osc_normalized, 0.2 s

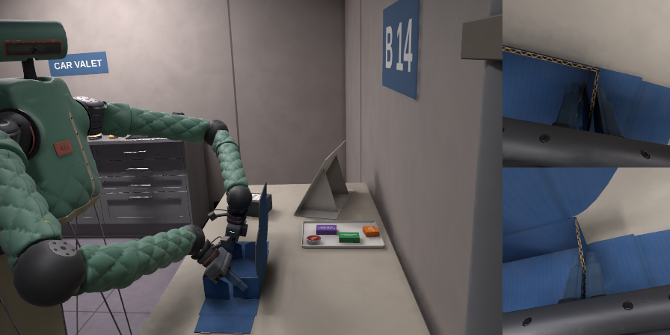R 708 -124 849, 70 1 -71, 2 -100 0, 2. L 620 121 834, -23 -1 -97, -3 100 0, 19. Base. Camera 937 -1211 1497, -16 95 -25, 99 15 -7

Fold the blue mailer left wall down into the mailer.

[0.000, 0.000, 0.000, 0.000, 0.000, 0.000, 1.00, 0.000, -0.001, 0.003, 0.000, 0.000, 0.000, 0.55, 0.000, 0.000, 0.000]
